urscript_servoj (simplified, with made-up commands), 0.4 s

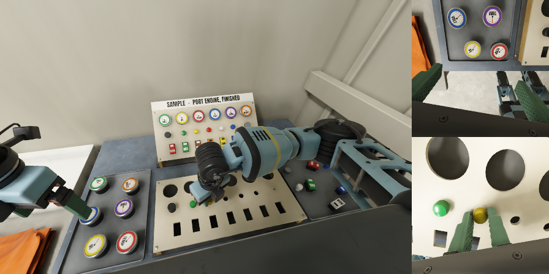R joints 85 28 -93 119 -108 88 67, 331 -73 932, 1 0 -100, 42 -91 0, 23. L joints 97 62 -67 139 104 -104 64, 286 250 1120, -1 0 -100, -24 -97 1, 110. Torso joints 504. Base. Head -11 44. Camera 113 -16 1433, 71 -14 -69, -20 -98 0
right: servoj([1.4896, 0.4856, -1.6277, 2.0821, -1.8784, 1.5290, 1.1751])
right: rq_move(203)
left: servoj([1.6918, 1.0857, -1.1621, 2.4205, 1.8201, -1.8192, 1.1196])
left: rq_move(0)
set_torso([0.504])
set_base([0.000, 0.000, 0.0000])
set_head([-0.1996, 0.7624])

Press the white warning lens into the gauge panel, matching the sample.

right: servoj([1.5022, 0.4931, -1.6157, 2.0956, -1.8605, 1.5402, 1.1774])
right: rq_move(183)
set_base([0.000, 0.000, 0.0001])
set_head([-0.1997, 0.7612])
